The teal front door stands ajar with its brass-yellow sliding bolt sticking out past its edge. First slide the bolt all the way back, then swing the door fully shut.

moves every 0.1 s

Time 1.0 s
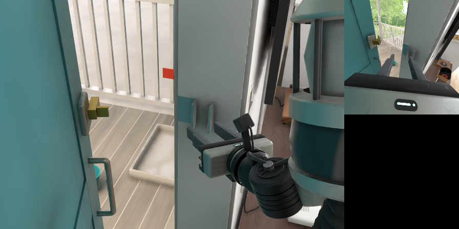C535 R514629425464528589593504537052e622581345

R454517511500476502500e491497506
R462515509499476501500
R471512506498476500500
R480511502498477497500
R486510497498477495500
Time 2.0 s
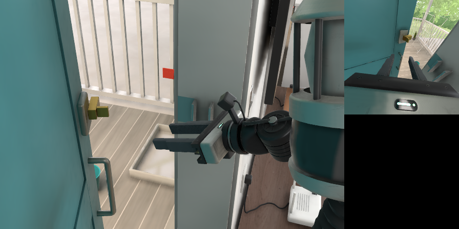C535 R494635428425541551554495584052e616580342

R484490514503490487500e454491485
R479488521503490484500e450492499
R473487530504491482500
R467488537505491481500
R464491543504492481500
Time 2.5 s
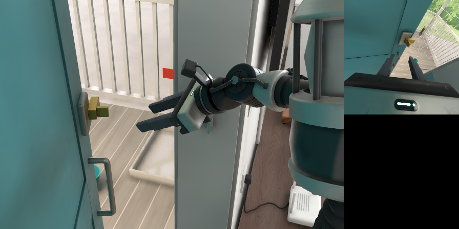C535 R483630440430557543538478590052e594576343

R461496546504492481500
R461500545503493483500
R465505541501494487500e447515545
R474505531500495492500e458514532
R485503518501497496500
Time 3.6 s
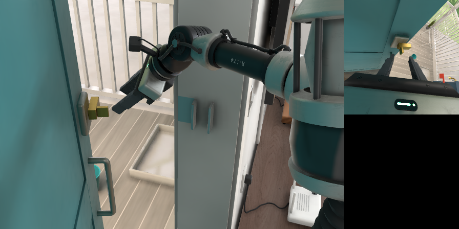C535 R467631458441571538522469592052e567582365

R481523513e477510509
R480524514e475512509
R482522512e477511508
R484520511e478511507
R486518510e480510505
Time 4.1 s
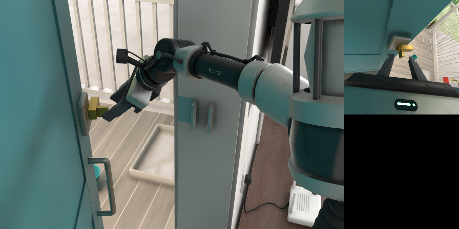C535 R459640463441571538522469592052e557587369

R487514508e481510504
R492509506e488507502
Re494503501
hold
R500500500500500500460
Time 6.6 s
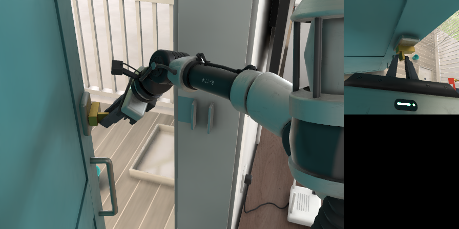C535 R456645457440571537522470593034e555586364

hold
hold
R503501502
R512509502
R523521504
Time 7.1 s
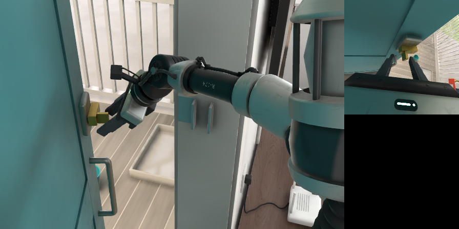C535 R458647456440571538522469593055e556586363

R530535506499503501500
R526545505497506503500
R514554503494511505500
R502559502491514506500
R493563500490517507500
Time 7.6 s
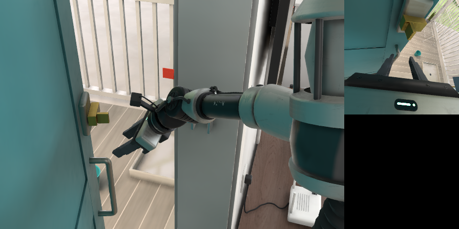C535 R464668458441570540536478591055e558585365

R489563500490518507500
R489563500490518507500
R489561500490517507500
R491554500491515507500
R493542499493513506500
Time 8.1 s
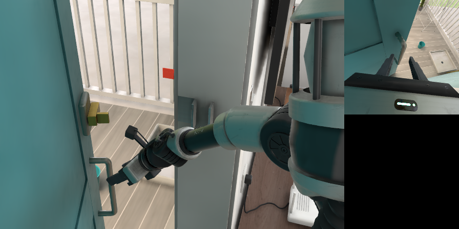C535 R460695458445571544560496580055e549592374

R496525499495508503500
hold
R499502500
hold
hold
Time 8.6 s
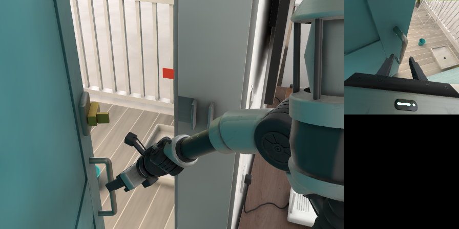C535 R459699458446571545564500577055e548595377

R493510505
R487519511
R483526515
R483524516
R484521514
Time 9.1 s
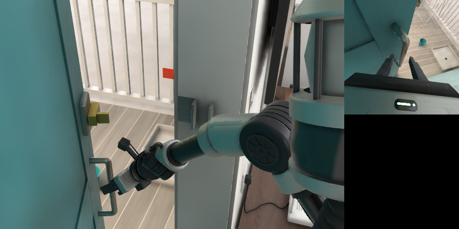C535 R454708463446571545564500577055e543601384

R486518512
R490512507
hold
R498500501501500501500
R500500500501500501460
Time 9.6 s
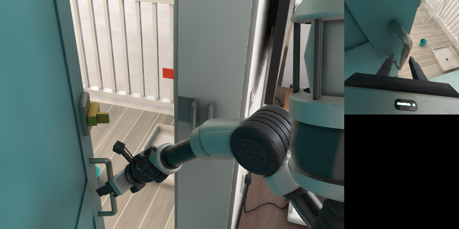C535 R450712465446571545564500577051e540606387

R501500501500500500460
R500500500500500500460
hold
hold
hold
hold
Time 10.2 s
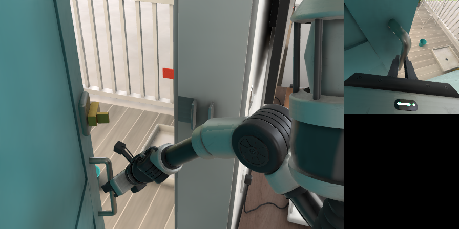C535 R450712465446571545564500577018e541606388

R513500499500501500500
R529500497499503500500
R548500494499504499500
R559500492499505499500
R563500489499505499500
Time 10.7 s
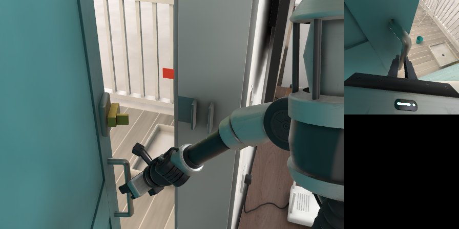C535 R466712463449571548568500573018e556602396

R564500487499505499500
R563500486498505499500
R562500484498505499500
R561500482
R560500481498502499500
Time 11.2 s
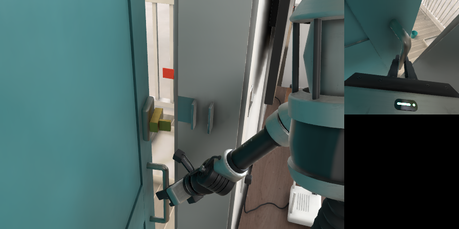C535 R494712457453572551574500568018e578594396

R554500481
R546500483499500499500
R535500487e531495493
R527500489e529498497
R521500492e527501500
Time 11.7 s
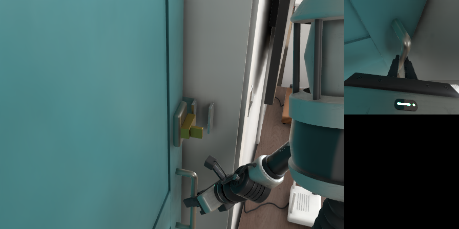C535 R512712450454573551574500567018e593590392

R518500493
R515500494
R512500495
R507500498e511501500
hold
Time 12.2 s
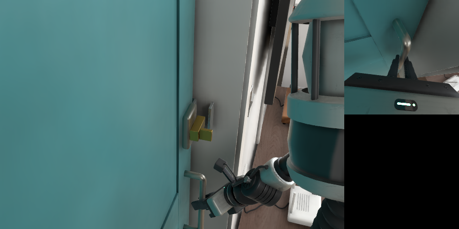C535 R517712448454573550574500568018e600590391

hold
hold
R505500498500500500530
hold
hold
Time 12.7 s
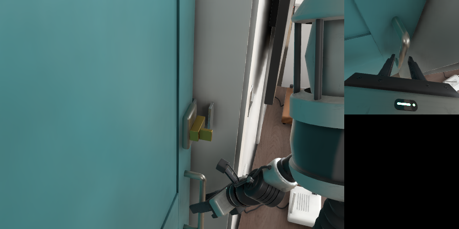C535 R518712447454573550574500568048e601590392

hold
R502500499499500500500
R509499491497500498500e502494489
R517498482495500496500e501486476
R526497472493500494500
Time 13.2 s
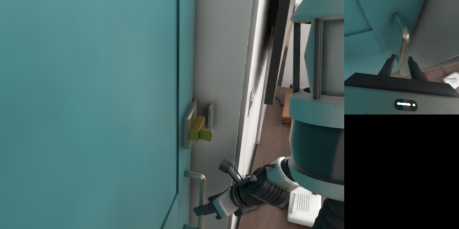C535 R522711444456576548574500568048e602588388

R530496467492500493500
R528497469493500493500
R522498475494500494500
R513499485496500496500
hold
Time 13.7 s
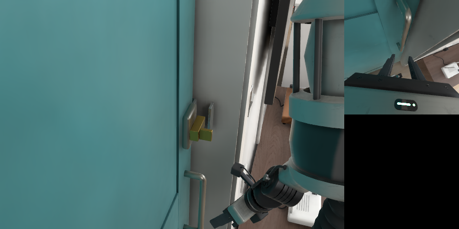C535 R532710433463584540574500568048e597580369

R502500498
hold
hold
hold
hold
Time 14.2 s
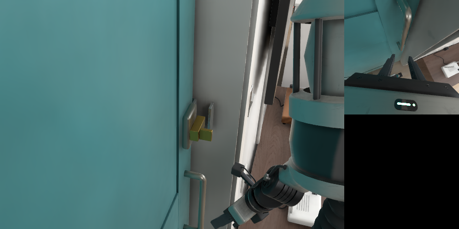C535 R532710432463584540574500568048e596579368

hold
hold
hold
hold
hold
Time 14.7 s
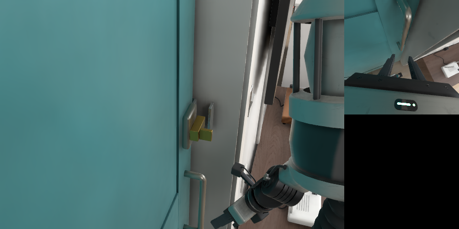C535 R532710432463584540574500568048e596579368

done
